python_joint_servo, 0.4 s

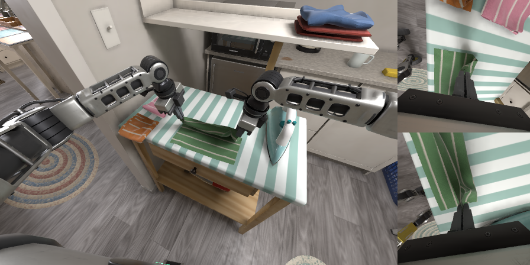R joints 80 29 -92 91 78 -74 -10, 491 -82 949, 12 11 -99, 95 -30 8, 2. L joints 60 34 -60 86 66 -83 -64, 539 151 960, 19 -21 -96, 94 -26 24, 2. Torso joints 485. Base. Head 9 49. Camera 117 12 1355, 65 10 -75, 15 -99 0
right.servo_j([1.394, 0.508, -1.601, 1.582, 1.359, -1.300, -0.179])
right.gripper.move(0.002)
left.servo_j([1.052, 0.596, -1.040, 1.494, 1.152, -1.451, -1.113])
left.gripper.move(0.002)
torso.move(0.485)
base.move(0.000, 0.000, 0.000)
head.move(0.151, 0.850)

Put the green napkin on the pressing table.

right.servo_j([1.318, 0.510, -1.613, 1.608, 1.364, -1.268, -0.161])
right.gripper.move(0.000)
left.servo_j([0.983, 0.624, -1.068, 1.514, 1.178, -1.483, -1.110])
left.gripper.move(0.004)
